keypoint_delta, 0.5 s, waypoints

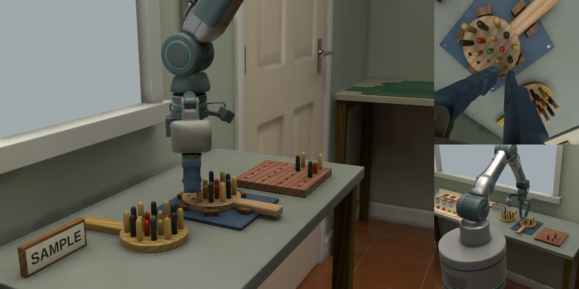R -53 320 951, 0 100 -1, 6 -1 -100, 16. Base. Camera 1200, 0 25 97, 100 2 0

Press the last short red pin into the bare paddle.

R568475551501501500497501499 B500500500
